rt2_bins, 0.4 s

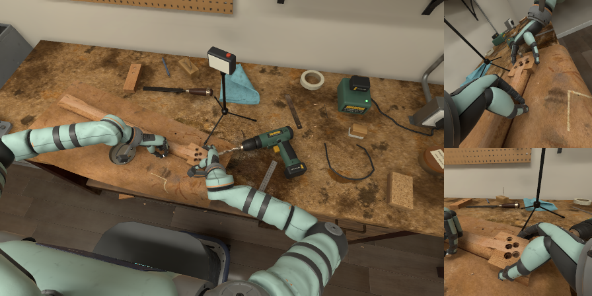R 423 -40 26, 16 69 -71, 97 -23 0, 67, tips 12 -2 105, 17 78 106, 3 78 105. L 409 90 28, -15 -14 -98, -59 81 -2, 0, tips 13 -29 105, 14 -46 106, 5 -36 59. Base. Camera 119 -211 750, 44 12 -89, 20 -98 -4

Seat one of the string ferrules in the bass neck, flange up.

0 128 128 128 128 128 128 89 128 128 128 128 128 128 128 128 128 128 124 146 126 115 116 255 128 128 128 128 128 128 128 128 128 128 128 128
